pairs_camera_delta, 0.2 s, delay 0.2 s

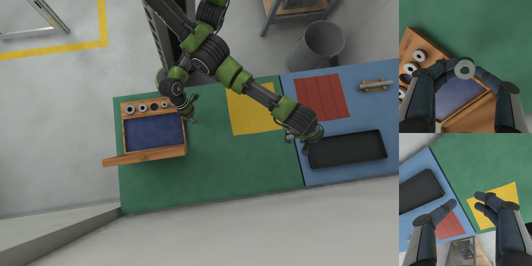R 388 27 881, 6 26 96, -98 -17 11, 32, tips 0 -25 146, 12 24 147, -12 24 147. L -60 -83 1071, 1 19 98, 70 70 -14, 30, tips 0 24 145, 12 -23 146, -12 -23 146. Base. Camera 1111, 0 -20 -98

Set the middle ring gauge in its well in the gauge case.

R: position x=+0 y=+0 z=+0 rotation rx=+0.0 ry=+0.0 rz=+0.0 grip=+1 thumb thumb_x=+0 thumb_y=+0 thumb_z=+0 index index_x=+0 index_y=+1 index_z=+0 middle middle_x=+0 middle_y=+0 middle_z=+0 | L: position x=-137 y=-52 z=+9 rotation rx=+0.0 ry=+3.7 rz=+20.7 grip=-15 thumb thumb_x=+0 thumb_y=-17 thumb_z=-6 index index_x=+0 index_y=+14 index_z=-5 middle middle_x=+0 middle_y=+14 middle_z=-5 | base forward=+0 left=+0 turn_left=+0.0
